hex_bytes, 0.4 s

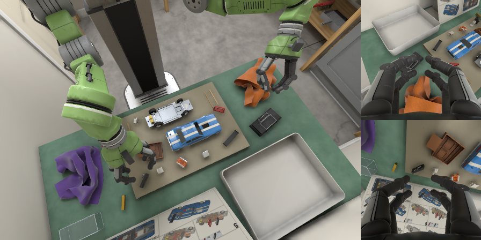R -140 520 43, 15 92 -36, 78 11 61, 42, tips 18 -29 147, 18 29 146, -18 29 146, -18 -29 146. L 276 493 290, -14 67 -73, -98 0 19, 16, tips 18 16 147, 18 -16 146, -18 -16 146, -18 16 146. Base. Camera 643, -3 94 35, 100 3 0

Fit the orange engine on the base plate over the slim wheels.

7459498558A291419DAAA800800800800800800800800800800800800800800800800800800E00800800800800800800800800800800800800800800800
